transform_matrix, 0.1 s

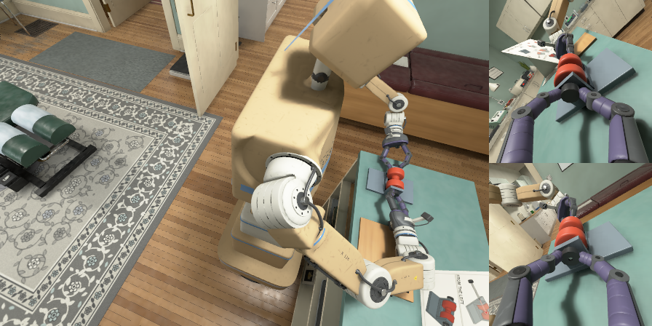R 405 75 911, -11 98 -18, 84 -1 -54, 20, tips 0 -18 145, 0 18 146. L 406 214 911, 14 -98 -16, -71 1 -70, 21, tips 0 19 145, 0 -19 146. Base. Camera 21 -482 1656, -19 53 -82, 93 37 2
right matrix: 0.535 0.838 -0.105 0.405 0.210 -0.012 0.978 0.075 0.818 -0.545 -0.182 0.911; gripper: 0.020; thumb: 0.000 -0.018 0.145; index: 0.000 0.018 0.146
left matrix: -0.687 -0.714 0.136 0.406 -0.208 0.015 -0.978 0.214 0.696 -0.701 -0.159 0.911; gripper: 0.021; thumb: 0.000 0.019 0.145; index: 0.000 -0.019 0.146
base: 0.000 0.000 0.000

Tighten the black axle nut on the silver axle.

right matrix: 0.657 0.742 -0.133 0.406 0.212 -0.013 0.977 0.075 0.724 -0.670 -0.166 0.910; gripper: 0.005; thumb: 0.000 0.003 0.136; index: 0.000 -0.013 0.130
left matrix: -0.790 -0.591 0.160 0.406 -0.204 0.008 -0.979 0.215 0.578 -0.806 -0.127 0.911; gripper: 0.006; thumb: 0.000 -0.002 0.136; index: 0.000 0.012 0.131
